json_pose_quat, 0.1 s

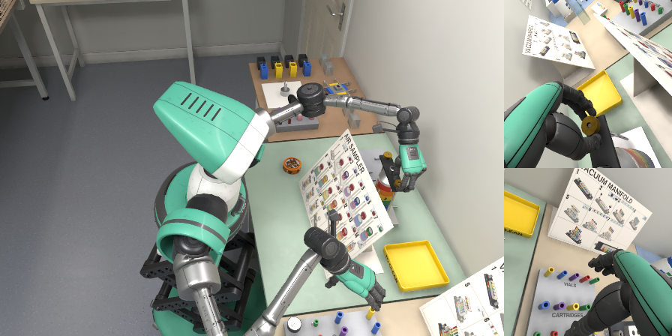R 475 -213 248, 0 0 -100, 100 0 0, 96, tips 15 -12 123, 21 106 124, 4 106 125, -13 107 122, -28 104 102. L 594 215 220, -2 1 -100, -42 91 1, 26, tips 16 -25 124, 24 -66 125, 6 -67 125, -10 -42 56, -22 -41 51. Base. Camera 337 -745 1188, -16 67 -72, 97 25 2
{"right": {"position": [0.475, -0.213, 0.248], "rotation": [0.002, -0.708, -0.707, 0.001], "gripper": 0.096, "thumb": [0.015, -0.012, 0.123], "index": [0.021, 0.106, 0.124], "middle": [0.004, 0.106, 0.125], "ring": [-0.013, 0.107, 0.122], "little": [-0.028, 0.104, 0.102]}, "left": {"position": [0.594, 0.215, 0.220], "rotation": [0.008, 0.213, -0.977, -0.005], "gripper": 0.026, "thumb": [0.016, -0.025, 0.124], "index": [0.024, -0.066, 0.125], "middle": [0.006, -0.067, 0.125], "ring": [-0.010, -0.042, 0.056], "little": [-0.022, -0.041, 0.051]}, "base": [0.000, 0.000, 0.000]}

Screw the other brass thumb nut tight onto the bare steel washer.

{"right": {"position": [0.475, -0.214, 0.248]}, "left": {"position": [0.593, 0.215, 0.220], "rotation": [0.004, 0.432, -0.902, -0.007], "gripper": 0.032, "thumb": [0.016, -0.022, 0.124], "index": [0.024, -0.070, 0.125], "middle": [0.006, -0.070, 0.125], "ring": [-0.010, -0.041, 0.056], "little": [-0.021, -0.041, 0.052]}}
